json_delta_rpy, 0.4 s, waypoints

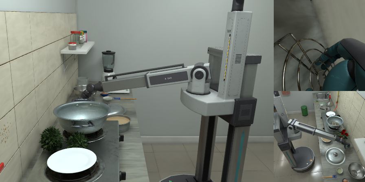R 819 -442 31, 7 -35 -93, 98 19 0, 49, tips 16 16 122, 24 79 123, 6 79 122, -8 30 72, -17 31 63. Base. Camera 920 1499 756, -27 -92 -28, -96 28 3

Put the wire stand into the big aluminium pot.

{"arm": {"position": {"x": -2.0, "y": 0.9, "z": 10.8}, "rotation": {"roll": 0.0, "pitch": 0.1, "yaw": 0.0}, "grip": 0.35, "thumb": {"thumb_x": -0.9, "thumb_y": 10.5, "thumb_z": -1.1}, "index": {"index_x": -0.8, "index_y": -7.1, "index_z": 0.0}, "middle": {"middle_x": -0.2, "middle_y": -8.0, "middle_z": -1.3}, "ring": {"ring_x": 0.2, "ring_y": -1.8, "ring_z": -6.6}, "little": {"little_x": 0.1, "little_y": -1.1, "little_z": -4.4}}, "base": {"forward": 0.1, "left": -0.1, "turn_left": 0.0}}
